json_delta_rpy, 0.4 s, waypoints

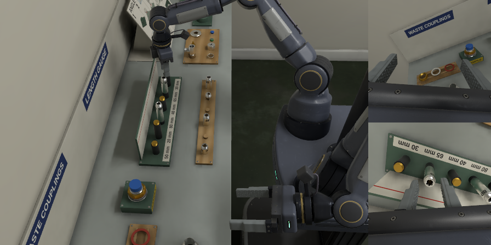R 579 -328 152, 0 0 -100, -37 93 0, 37. L 322 342 321, 98 -7 -21, -15 -89 -43, 110. Base. Camera 373 743 1047, 9 -66 -74, -100 -8 -5

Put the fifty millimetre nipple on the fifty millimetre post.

{"right": {"position": {"x": -53.6, "y": -18.1, "z": -0.4}, "rotation": {"roll": 0.0, "pitch": 0.0, "yaw": 49.7}}, "left": {"position": {"x": -0.1, "y": -0.1, "z": 0.3}}, "base": {"forward": 0.0, "left": -0.1, "turn_left": 0.0}}
